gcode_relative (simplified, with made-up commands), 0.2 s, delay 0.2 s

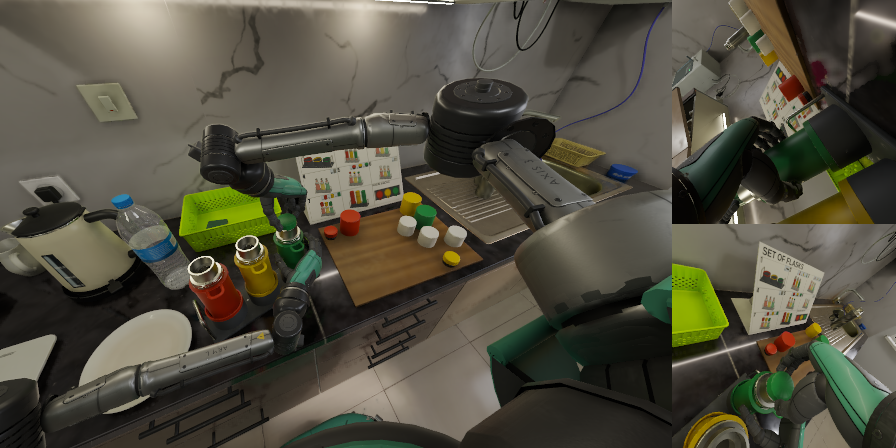R 497 -79 219, -1 0 -100, 56 -83 -1, 36, tips 7 21 124, 25 70 125, 7 74 125, -10 43 56, -22 42 51. L 489 -84 116, 98 20 -8, -20 98 0, 61, tips 15 -7 124, 21 -83 125, 5 -83 125, -13 -83 121, -27 -83 109. Base. Head -23 40. Camera 94 -32 553, 68 -30 -67, -39 -92 1

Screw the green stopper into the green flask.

T1 G91 G1 X0.0 Y0.0 Z0.0 A0.0 B0.0 C0.0 S22.5
T1 M100 (thumb) 0.6 -5.4 1.4
T1 M100 (index) 0.1 1.4 0.5
T1 M100 (middle) -0.1 2.4 0.7
T2 G91 G1 X0.0 Y0.0 Z0.0 A0.0 B0.0 C0.0 S45.7
T2 M100 (thumb) 0.8 -6.3 -3.0
T2 M100 (index) -0.8 3.3 -0.9
T2 M100 (middle) 0.3 1.5 -0.6
